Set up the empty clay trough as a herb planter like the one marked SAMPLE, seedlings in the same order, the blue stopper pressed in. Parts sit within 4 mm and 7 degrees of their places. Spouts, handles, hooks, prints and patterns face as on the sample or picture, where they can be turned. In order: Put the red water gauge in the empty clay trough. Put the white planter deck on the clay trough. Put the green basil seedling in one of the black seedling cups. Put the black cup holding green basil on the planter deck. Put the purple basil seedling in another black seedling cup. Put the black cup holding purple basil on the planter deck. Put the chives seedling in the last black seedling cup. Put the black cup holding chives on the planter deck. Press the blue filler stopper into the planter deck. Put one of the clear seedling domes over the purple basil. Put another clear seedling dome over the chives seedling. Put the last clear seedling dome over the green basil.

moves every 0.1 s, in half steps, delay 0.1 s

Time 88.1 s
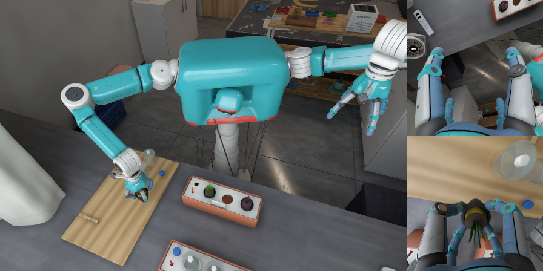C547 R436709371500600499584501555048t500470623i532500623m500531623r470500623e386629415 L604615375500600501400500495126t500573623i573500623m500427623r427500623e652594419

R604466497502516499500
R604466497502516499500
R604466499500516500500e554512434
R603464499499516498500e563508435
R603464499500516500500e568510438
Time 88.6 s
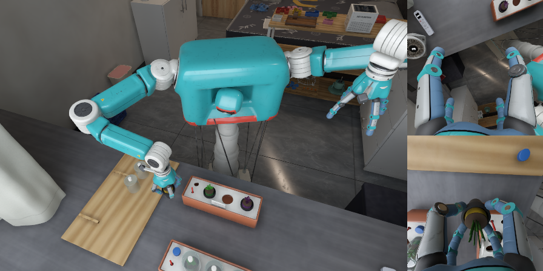C547 R464700370500600500591500542048t500470623i532500623m500531623r471500623e401634397 L604615375500600501400500495126t500573623i573500623m500427623r427500623e652594419

R604466497500518500500e579508438
R604466497500518500500e580500441
R604468499500516500500
R604472499500516500500m501492498
R606484498499516498500m501492498
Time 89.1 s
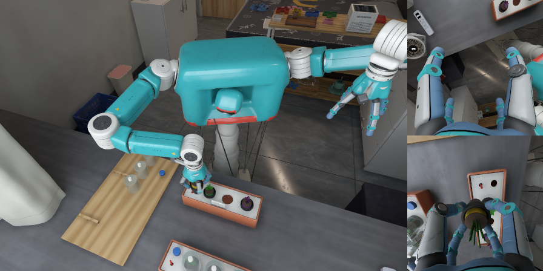C547 R492692369499600500596501527048t500470623i532500623m500531623r471500623e424635382 L604615375500600501400500495126t500573623i573500623m500427623r427500623e652594418

R603502499497516499500m501492498
R587532499498516501500m502492498
R568554500500516500500m502492498
R539558500499512498500m502492498
R513548501499508498500m502492498
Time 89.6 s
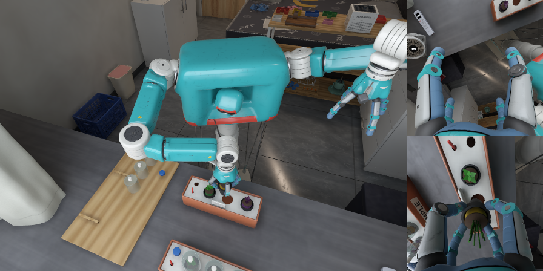C547 R516699369499600500599501512048t500470623i532500623m500531623r471500623e445642377 L604615375500600501400500495126t500573623i573500623m500427623r427500623e652594418

R501530502m502492498
R501512502500502500500m502492498
R501504502m502492498
Ri490500497m502492498
R499500503m502492498
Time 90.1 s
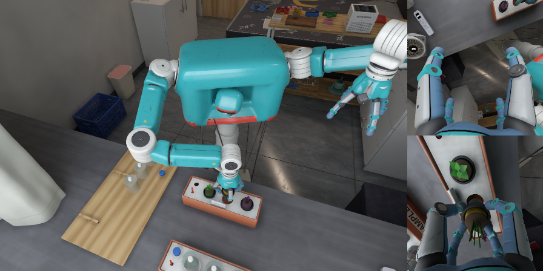C547 R517705368500600500600500509048t500470623i532500623m500531623r471500623e446645378 L604615375500600501400500495126t500573623i573500623m500427623r427500623e652594418

Rm502492498
Rm502492498
Ri491500498m502492499
Rm502492499
Rm502492498
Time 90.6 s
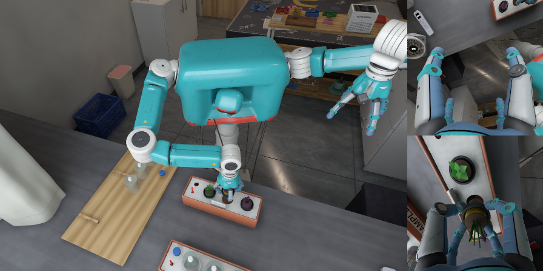C547 R517706369500600500600500509048t500470623i532500623m500531623r470500623e445645378 L604615375500600501400500495126t500573623i573500623m500427623r427500623e652594418

Ri490500498m502492498
Ri490500497m502492497
Rm502492498r506500499
R499502498m502492498
R499508496i491500498m502492498
R500520500m502492498
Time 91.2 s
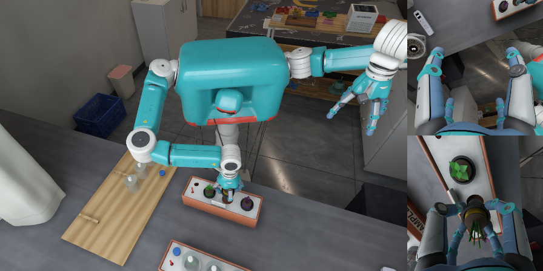C547 R517706368500600500600500509048t500470623i531500623m500531623r470500623e445646378 L604615375500600501400500495126t500573623i573500623m500427623r427500623e652594418

R501528502m502492498r507500498
R501534502i490500497m502492498
R501534502m502492498
R501526502m502492498
R501518502i491500497m502492498
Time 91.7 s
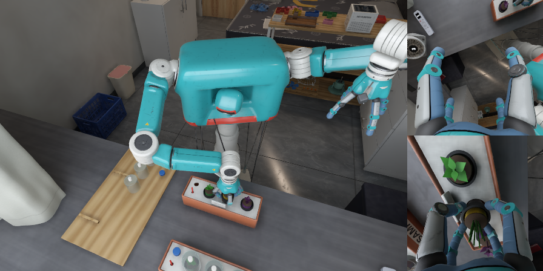C547 R517715368500600500600500509048t500470623i532500623m500531623r470500623e446650379 L604615375500600501400500495126t500573623i573500623m500427623r427500623e652594418

R499516503m502492498
R498512501m502492498
R500506500m502492498
R501500502m502492498
Rm502492498
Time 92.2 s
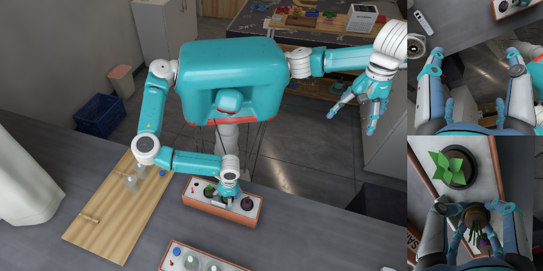C547 R517719368500600500600500509048t500470623i532500623m500531623r470500623e447652380 L604615375500600501400500495126t500573623i573500623m500427623r427500623e652594418

Rm502492498
Rt500504500i494500499m502494499r504500499
R501498502t500501500i498500500m500498500r501500500
R501498504t500499500i501500500m500501500r499500500
Rt500498500i502500500m500502500r498500500
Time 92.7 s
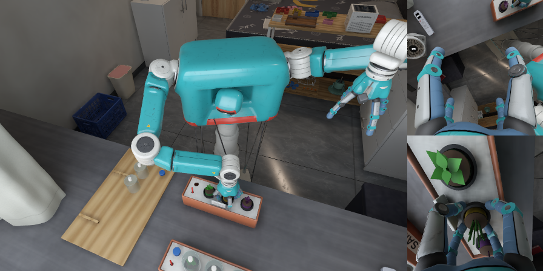C547 R517719368500600500600500509049t500469623i533500623m500532623r469500623e447652380 L604615375500600501400500495126t500573623i573500623m500427623r427500623e652594418

Rt500497500i503500500m500504500r496500500
Rt500495500i504500500m500505500r495500500
R501492502i504500500r495500500
R500472500i502500500m500502500
R498452501t500498500m500501500
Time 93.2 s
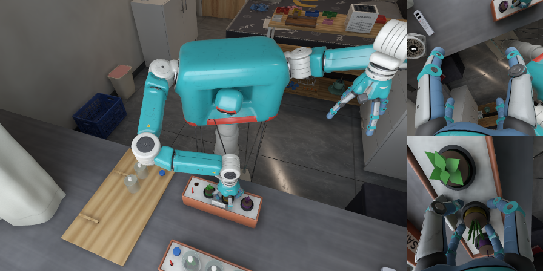C547 R517717368500600500600500509060t500464623i537500623m500537623r464500623e447651380 L604615375500600501400500495126t500573623i573500623m500427623r427500623e652594418

R489430504
R474418510e465448492
R449424517e446454499
R428444525e424468510
R411474532
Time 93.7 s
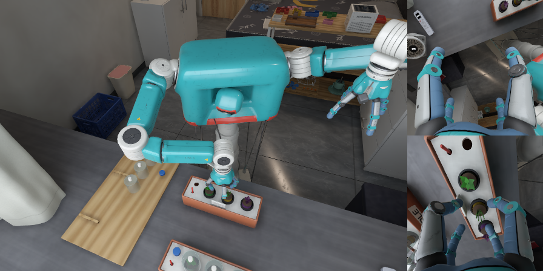C547 R507699372500600500600500509061t500463623i537500623m500537623r463500623e435641379 L604615375500600501400500495126t500573623i573500623m500427623r427500623e652594418

R405494532
R405510532
R406518534
R406524534
R407526531
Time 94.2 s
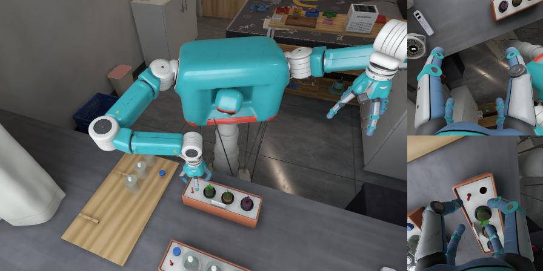C547 R481702380500600500600500509061t500463623i537500623m500537623r463500623e410639391 L604615375500600501400500495126t500573623i573500623m500427623r427500623e652594418

R407530531
R410534532
R417540530
R428544525
R449542517
